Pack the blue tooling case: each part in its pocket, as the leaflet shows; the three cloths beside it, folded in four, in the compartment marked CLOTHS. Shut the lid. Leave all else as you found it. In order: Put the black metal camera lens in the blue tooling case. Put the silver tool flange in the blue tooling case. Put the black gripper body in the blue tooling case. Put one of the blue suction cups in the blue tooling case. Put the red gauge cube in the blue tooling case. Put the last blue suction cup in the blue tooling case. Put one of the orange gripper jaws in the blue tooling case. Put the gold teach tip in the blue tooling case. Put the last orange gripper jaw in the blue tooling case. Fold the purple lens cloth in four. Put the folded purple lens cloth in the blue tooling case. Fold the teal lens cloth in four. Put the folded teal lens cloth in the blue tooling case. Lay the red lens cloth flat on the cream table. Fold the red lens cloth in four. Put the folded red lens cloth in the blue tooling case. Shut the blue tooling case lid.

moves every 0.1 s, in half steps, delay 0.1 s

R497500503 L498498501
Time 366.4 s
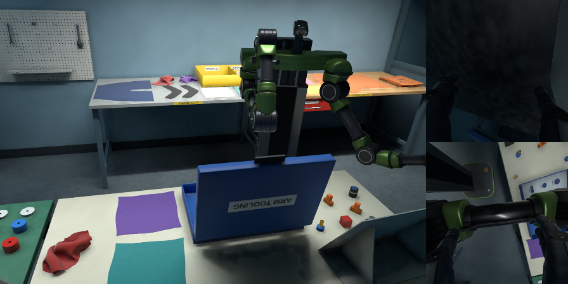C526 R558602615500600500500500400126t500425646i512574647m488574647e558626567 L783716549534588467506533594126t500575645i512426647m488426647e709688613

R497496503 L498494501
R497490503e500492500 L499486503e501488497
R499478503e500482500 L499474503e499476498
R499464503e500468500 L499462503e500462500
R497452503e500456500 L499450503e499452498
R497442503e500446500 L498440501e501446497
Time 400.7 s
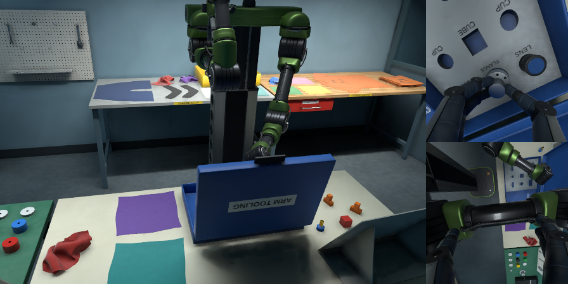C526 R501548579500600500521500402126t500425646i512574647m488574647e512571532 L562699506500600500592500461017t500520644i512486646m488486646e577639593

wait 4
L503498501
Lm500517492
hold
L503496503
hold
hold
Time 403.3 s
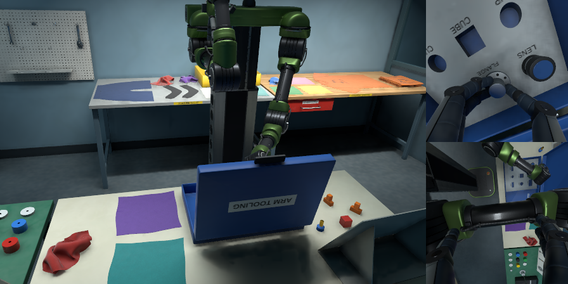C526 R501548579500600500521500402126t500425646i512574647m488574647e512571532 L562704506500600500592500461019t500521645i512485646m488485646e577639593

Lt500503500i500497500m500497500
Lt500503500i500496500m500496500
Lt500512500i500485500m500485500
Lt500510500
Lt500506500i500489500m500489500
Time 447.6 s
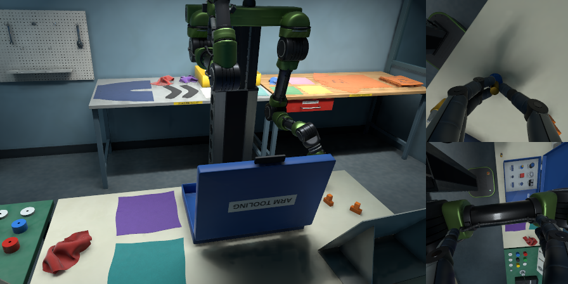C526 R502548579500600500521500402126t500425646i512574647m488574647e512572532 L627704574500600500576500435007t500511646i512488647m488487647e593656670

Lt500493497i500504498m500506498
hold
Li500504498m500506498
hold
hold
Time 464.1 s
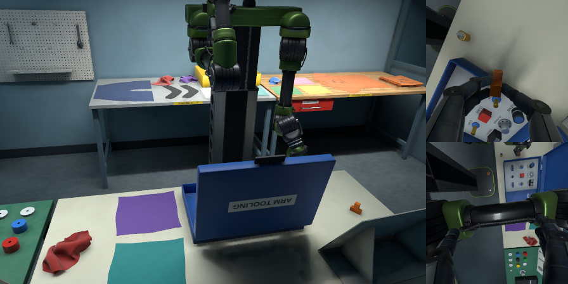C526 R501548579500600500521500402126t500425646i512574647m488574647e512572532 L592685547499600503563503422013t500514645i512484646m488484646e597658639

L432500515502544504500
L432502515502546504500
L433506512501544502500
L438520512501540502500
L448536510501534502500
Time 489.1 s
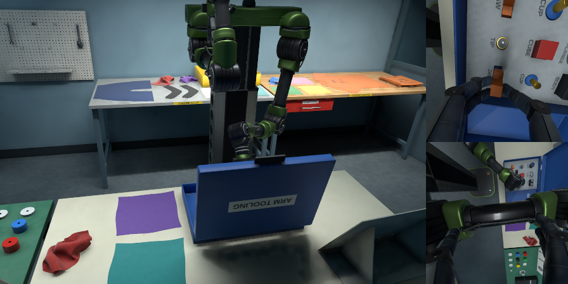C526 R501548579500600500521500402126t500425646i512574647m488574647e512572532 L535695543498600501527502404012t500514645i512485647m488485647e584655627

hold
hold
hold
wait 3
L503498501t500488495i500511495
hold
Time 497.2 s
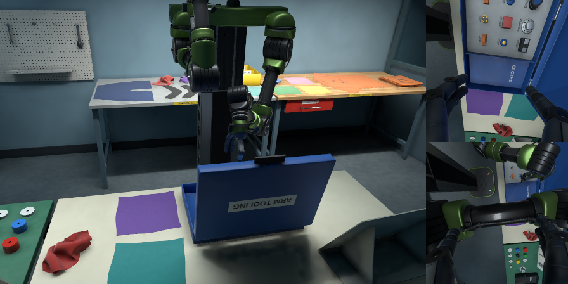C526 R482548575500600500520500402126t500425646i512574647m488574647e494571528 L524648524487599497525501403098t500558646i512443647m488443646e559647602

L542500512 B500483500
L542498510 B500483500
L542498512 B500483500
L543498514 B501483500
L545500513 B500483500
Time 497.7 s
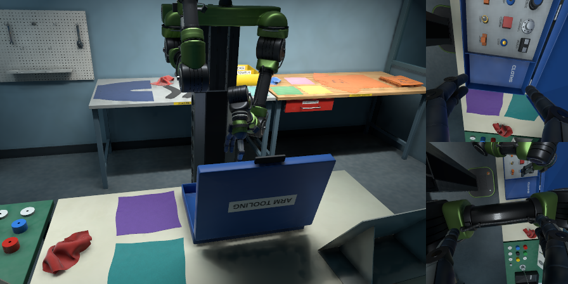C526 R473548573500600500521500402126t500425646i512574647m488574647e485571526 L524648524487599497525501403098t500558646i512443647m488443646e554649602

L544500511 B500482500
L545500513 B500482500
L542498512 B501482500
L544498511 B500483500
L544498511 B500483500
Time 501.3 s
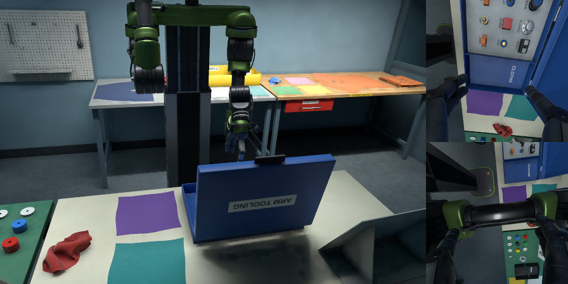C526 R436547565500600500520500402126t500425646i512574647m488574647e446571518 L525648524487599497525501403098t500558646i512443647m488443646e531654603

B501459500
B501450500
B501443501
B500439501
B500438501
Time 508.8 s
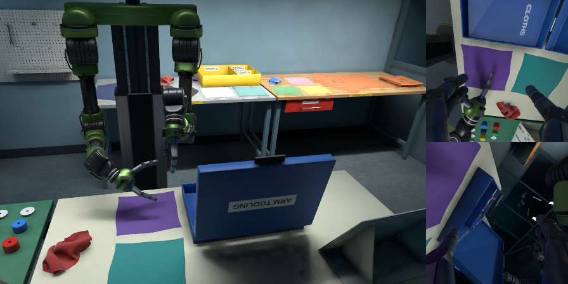C526 R445680523594520526497427568126t500425646i512574647m488574647e362658603 L464648511488599498525501403098t500558646i512443647m488443646e470654589

R519514430454484558500
R512504429452486554500
R501496429452484554500
R484490430452482554500
R465484432454478558500
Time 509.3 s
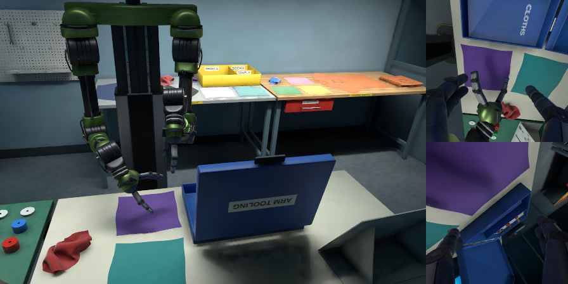C526 R447684508573565522512457589126t500425646i512574647m488574647e369658588 L464648511488599498525501403098t500558646i512443647m488443646e470654589

R445482437456474559500
R434480446463474558500
R428480456469476553500
R429478464476478548500
R434476470482480543500
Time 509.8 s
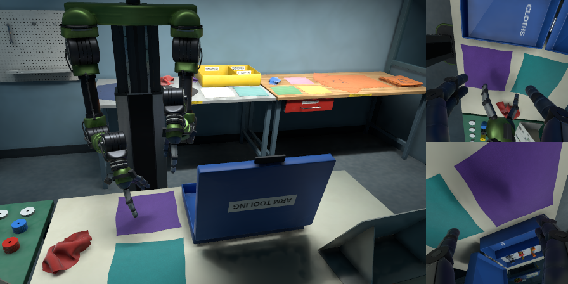C526 R434681495537592509505488599126t500425646i512574647m488574647e374657579 L464648511487599498525501403098t500558646i512443647m488443646e470654589

R438476475485484540500
R445478479488486536500
R452478482490488531500
R459480486492490526500
R465482490495492522500
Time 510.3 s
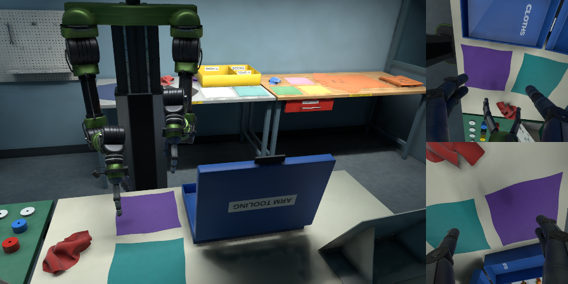C526 R422676489511599502496498600126t500425646i512574647m488574647e376656575 L464648511487599498525501403098t500558646i512443647m488443646e470654589

R472486491497494517500
R480488494497496512500
R488492497499498507500
hold
hold
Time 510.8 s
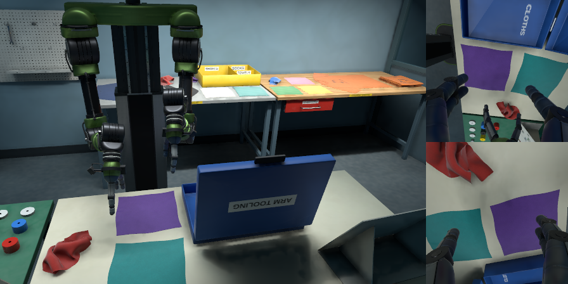C526 R416674488500600500492500600126t500425646i512574647m488574647e377655574 L464648511487599498525501403098t500558646i512443647m488443646e470654589

hold
hold
hold
hold
R500498504
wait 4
R500500504t500508500i500492500m500492500 L499504503t500493500i500507500m500509501
R499504507t500512500i500488500m500488500 L500510504t500489500i500511500m500513501
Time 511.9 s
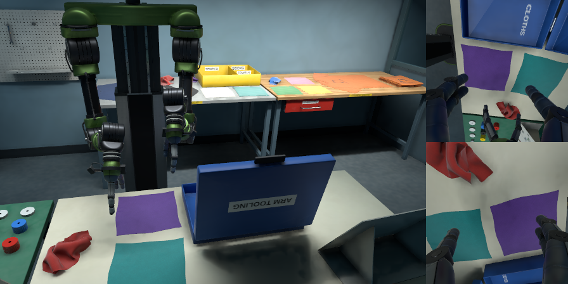C526 R416674488500600500492500600126t500425646i512574647m488574647e377655574 L464648511487599498525501403098t500558646i512443647m488443646e470654589

R499508512500498500500t500511500i500489500m500489500 L499518507499500498500t500489500i500511500m500512500
R497514517t500511499i500490499m500490499 L499526512t500489500i500511500m500511500
R496518521500496500500t500511500i500489500m500489500 L498538514501502497500t500489500i500511500m500511500
R495524528500496500500t500511500i500489500m500489500 L497548517501502497500t500489500i500512500m500512500
R495530533500494500500t500512500i500488500m500488500 L497558517500502496500t500488500i500512500m500511500
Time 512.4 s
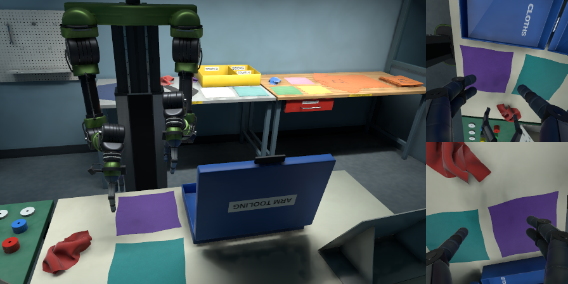C526 R416676490500600500491500600097t500443646i512556647m488556647e376656576 L464652512488599498525501403067t500543646i512459647m488459647e471655594

R495534537500494500500t500511500i500489500m500489500 L497566519500500496500t500492499i500506499m500506499
R493538543498494501500t500511500i500489500m500489500 L496572521501500493500t500497500i500503500
R492542545500494500500t500512500i500488500m500488500 L497574523t500493498i500506499m500506499
R491546548500492500500t500512500i500488500m500488500 L495574524499502494500t500484495i500513497m500513497
R493546547500492500500t500504500i500497500m500497500 L497576523500502496500t500496500i500503500m500502500
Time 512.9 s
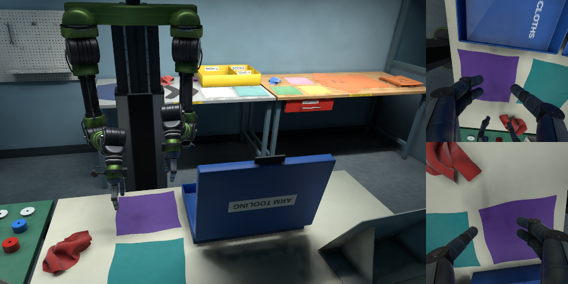C526 R415684498500600500487500599063t500460646i512539647m488539647e371658585 L463666515492600499524501403044t500531645i512469647m488470646e471658605

R493546547500492500500t500514497i500489498m500489498 L497576523500502496500t500505502i500496501m500496501
R493546547500492500500t500503499i500498499m500498499 L496576521500502496500
R492544545t500514497i500489498m500489498 L496576521501502493500
R492544541500494500500t500497501i500500501m500500501 L496576521i500499500
R495540533i500501501m500501501 L497574523500502496500t500501500
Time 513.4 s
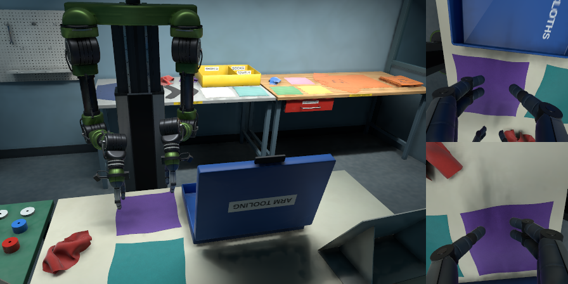C526 R413694507500600500481500598039t500473644i512529646m488529646e365659595 L463683520496600499523500403042t500530646i512471647m488471646e472659617

R496538526499496498500 L496572521500502496500
R497534519 L497564519500502496500
R499532512500498500500 L498558514
R499528507500498500500 L498550510
R500524504 L499542507499500498500
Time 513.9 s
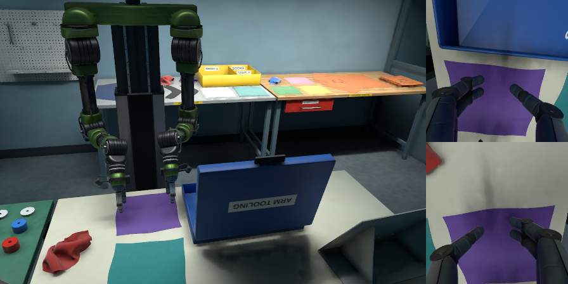C526 R412702512500600500479500598043t500469645i512529647m488529647e361658601 L462697524499600500522500402043t500531646i512470647m488471646e473658624

R499522503 L500534504
R499522503 L501528502
R499520503 L501526502
R500518500 L499526503
R500516500 L499524503
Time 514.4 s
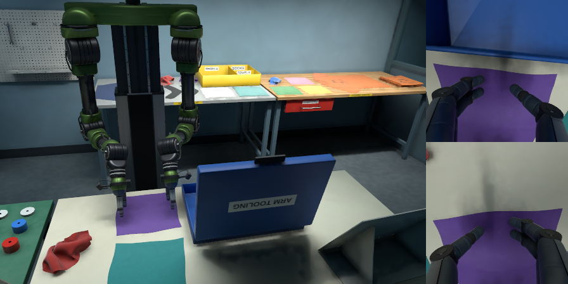C526 R412707513500600500478500598043t500469645i512529647m488529647e361658601 L462705524500600500522500402043t500531646i512470647m488471646e474658626

R500512500 L498518501
R499508503 L501514502
R499506503 L501510502
R499506503 L501508502
R501506502 L499506503
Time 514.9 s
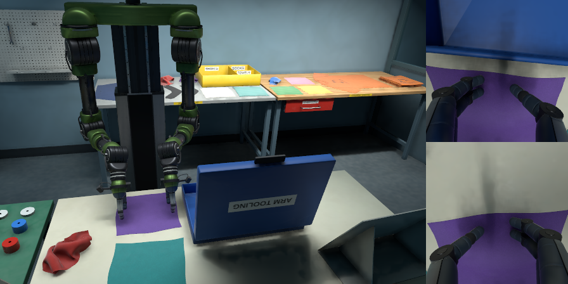C526 R412710513500600500478500598043t500469645i512529647m488529647e360658602 L462709524500600500522500402043t500531646i512470647m488471646e474658626

L499504503
hold
hold
Ri500501500m500501500 L500502500503500501500
R498504501503500501500
Li500499500
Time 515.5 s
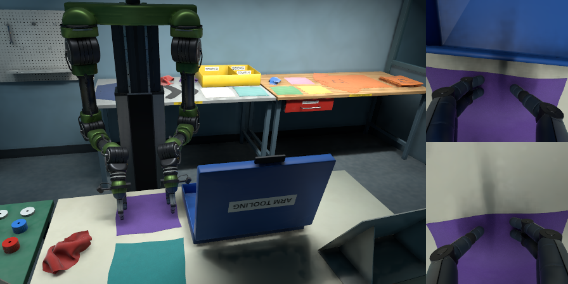C526 R412710513500600500478500598043t500469645i512529646m488529646e361658601 L462710524500600500522500402043t500531646i512471646m488471646e474658626

hold
Rt500499501
Ri500500501
Lt500501500
R499504503t500498501
Rt500505500i500495500m500495500 Lt500495500i500505500m500505500
Ri500494500
Rt500505500 Lm500505500
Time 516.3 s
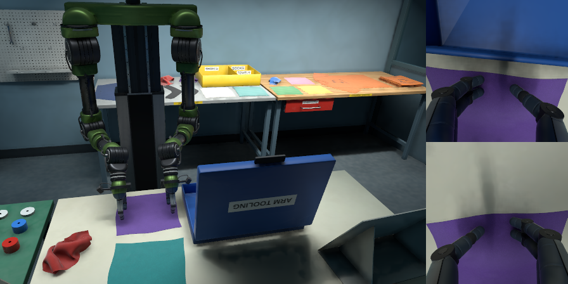C526 R412710512500600501478499598042t500470646i512529647m488529646e361658601 L462710524500600501522501402042t500530645i512471646m488471646e474658626

Rt500505500i500494500m500495500 Lt500495500i500505500m500505500
Rt500505500i500494500m500495500 Lt500495500m500505500
Rt500505500i500494500 Lt500495500i500504500m500505500
Rt500505500i500494500m500495500 Lt500495500i500504500m500505500
Rt500505500i500494500m500495500 Lt500495500i500504500m500505500
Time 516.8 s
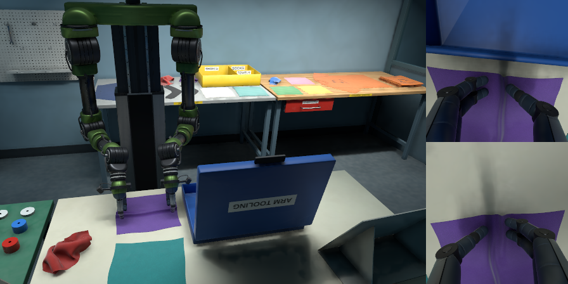C526 R412710512500600501478499598028t500477645i512521647m488522646e361658601 L462710524500600501522501402028t500523645i512477646m488479646e474658626

Rt500505500i500494500 Lt500496500i500505500m500505500
Rt500505500i500494500m500495500 Lt500496500i500505500m500505500
Rt500505500i500495500m500495500 Lt500496500i500505500m500505500
Rt500505500i500495500 Lt500496500i500505500m500505500
Rt500505500i500495500m500495500 Lt500496500i500505500m500505500
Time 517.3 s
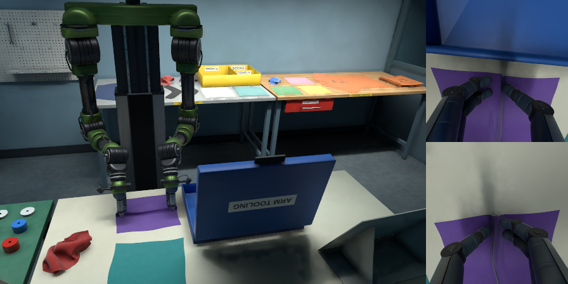C526 R412710512500600501478499598013t500484645i512513647m488515646e361658601 L462710524500600501522501402015t500517645i512484646m488486647e474658626

Rt500504500i500495500m500495500 Lt500496500i500505500m500505500
Rt500504500i500495500m500495500 Lt500496500i500505500m500505500
Rt500504500i500495500m500495500 Lt500496500i500505500m500505500
R500504504500500500500t500504500i500495500m500495500 Lt500496500i500505500m500505500
Rt500504500i500495500m500495500 Lt500496500i500505500m500505500
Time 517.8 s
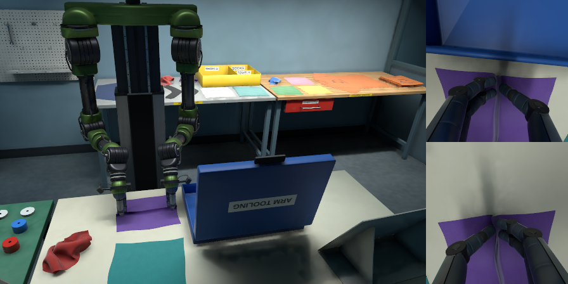C526 R412710512500600501478499598000t500490645i512506647m488508647e361658601 L462710524500600501522501402002t500511645i512490647m488493647e474658626

Rt500505500i500495500m500495500 Lt500496500i500505500m500505500
Rt500501500m500494500 Lt500499500i500506500
Rt500512494i500490495m500490495 Li500507499
Rt500524486i500480489m500481489 Lt500493497i500506497m500507497
R498506501t500532479i500474484m500475484 Lt500480490i500514492m500515492
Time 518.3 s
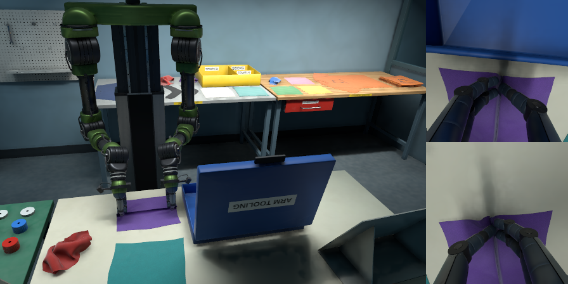C526 R412710513500600501478499598000t500491646i512503647m488504647e361658601 L462710524500600501522501402000t500511646i512495648m488496648e474658626

Rm500476486 Lt500470482i500522487m500523486
L501504502t500468480i500525486m500526485
Li500524486m500525485
Lt500470481
Ri500475486
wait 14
R496496502 L503494501
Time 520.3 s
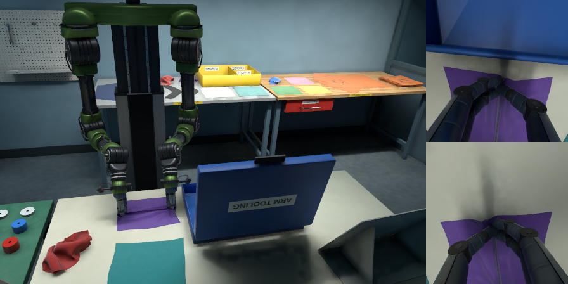C526 R412710513500600501478499598000t500492645i512502646m488503646e361658601 L462710524499600501522501402000t500509645i512495646m488498647e474658626

R498488501 L503486501
R498478501 L502478499
R498472501 L500472500
R499468503 L501468502
R499468503498500501500 L501466502497500499500
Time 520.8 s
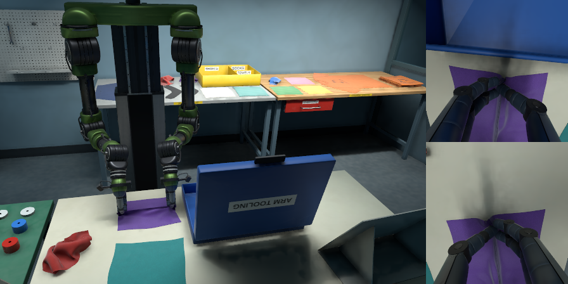C526 R413707512500600501478499598000t500492645i512502647m488503646e361658601 L462707524499600501522501402000t500508645i512495646m488498647e474658625

R500470500 L500468500
R500474500 L500472500
R498482501
hold
hold
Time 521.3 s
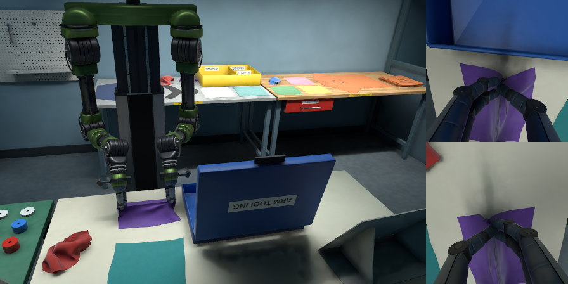C526 R413702512500600500478500598000t500492645i512502647m488503646e361658600 L462702524500600500521500402000t500508645i512495646m488498647e474658625

hold
hold
R499488498 L501486497
R500476496 L502474495
R501458488 L503456488
R503446483 L505446482
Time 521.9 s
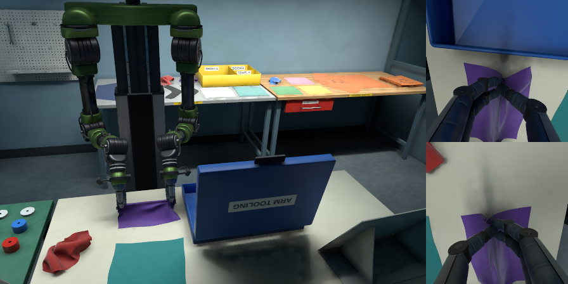C526 R413699512500600500478500598000t500492645i512502647m488503646e362658600 L462699523500600500521500402000t500508645i512495646m488498647e473658624

R506440473 L507440473
R507442466 L509442465
R508448455 L512448458
R509454448 L513456450
R511464442 L514464443
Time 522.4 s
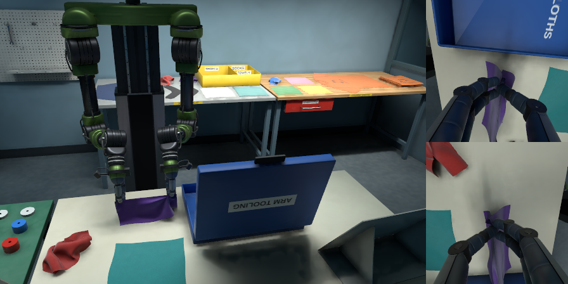C526 R414688505500600500478500598000t500492645i512502647m488503646e366659593 L463687516500600500521500402000t500508645i512495646m488498647e472659616

R512470440 L514470439
R513474437 L513474437
R513476437 L513476437
R513476437 L516476438
R512476440 L515478441
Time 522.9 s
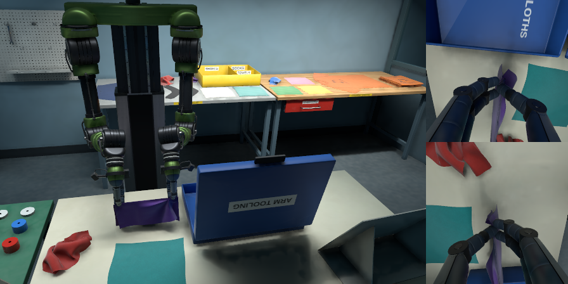C526 R417682491500600500478499598000t500492645i512502647m488503646e373657580 L466682503500600500521500402000t500508645i512495646m488498647e471657602

R511480447 L512480449
R508484459 L511484460
R505490476 L507490477
hold
L500498500
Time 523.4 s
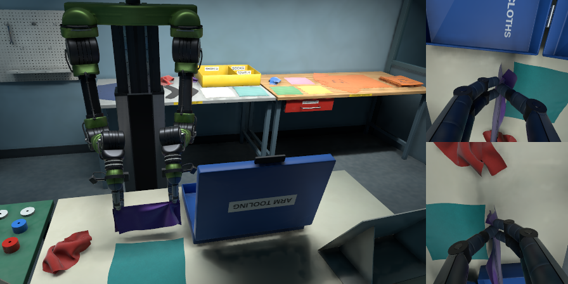C526 R420678482500600501478499598000t500492645i512502647m488503646e378654570 L469678493500600500522500402000t500508645i512495646m488498647e470654591

hold
hold
hold
hold
hold
hold
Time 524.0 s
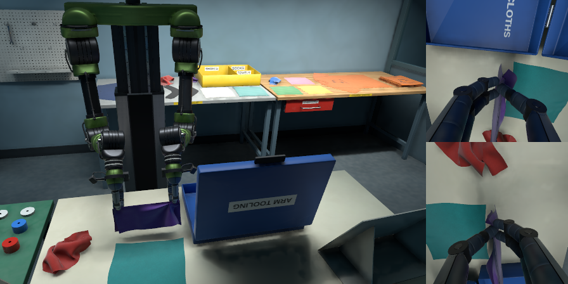C526 R420678482500600500478500598000t500492645i512502647m488503646e378654570 L469678493500600500522500402000t500508645i512495646m488498647e470654591

hold
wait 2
R498508510 L498508510
R495518518 L497518517
R493530527 L494530527
R491536535 L493536534
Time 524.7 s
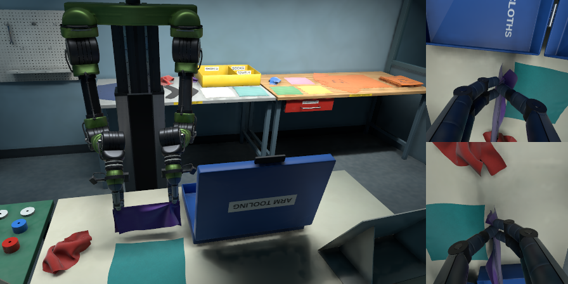C526 R419680483500600500478500598000t500492645i512502647m488503646e378654571 L468680494500600500522500402000t500508645i512495646m488498647e470655592

R491540539 L491538539
R490538542 L493540543
R489538544 L491538543
R489538544 L492538545
R489538544 L492538545
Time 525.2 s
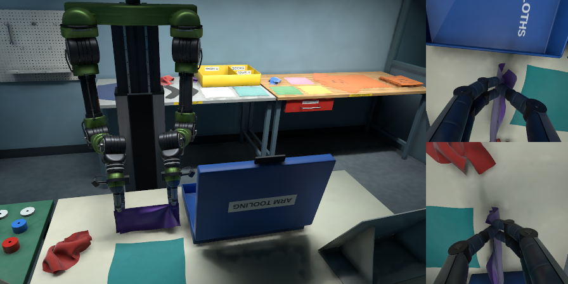C526 R418688491500600500478500598000t500492645i512502647m488503646e374657579 L467688502500600500522500402000t500508645i512495646m488498647e471657601

R489538544 L492538545
R489538544 L491538543
R489538544 L490538546
R489538544 L492538545
R489536544 L492536545
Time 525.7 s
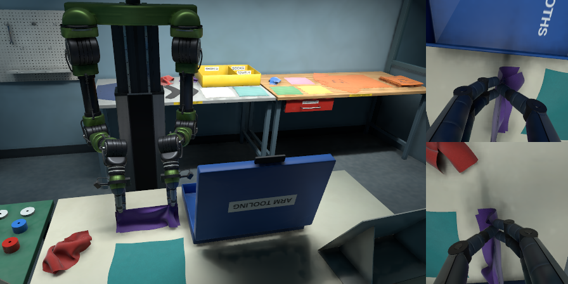C526 R416696500500600500478500598000t500492645i512502647m488503646e369658588 L465696511500600500521500402000t500508645i512495646m488498647e471658611

R489536544 L492536545
R490536546 L490536546
R490536546 L490538546
R490536546 L490536546
R488534547 L491534548
